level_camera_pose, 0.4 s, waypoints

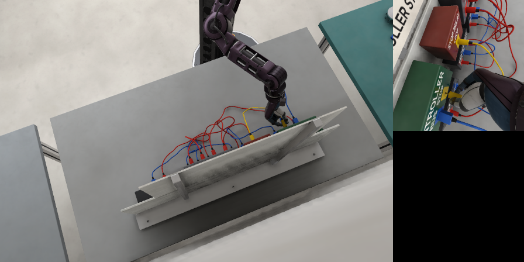R 306 1054 363, 73 56 -39, -67 71 -23, 2, tips 14 30 104, 14 51 105, 6 37 52, -9 36 47, -18 35 43. Base. Camera 2058, -2 95 30, 100 2 0
R577763341573556461433571477002t500500500i500500500m500500500r500500500l500500500 B500500500

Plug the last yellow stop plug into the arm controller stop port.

R577763340572558461432571481000t503518493i503483494m500500501
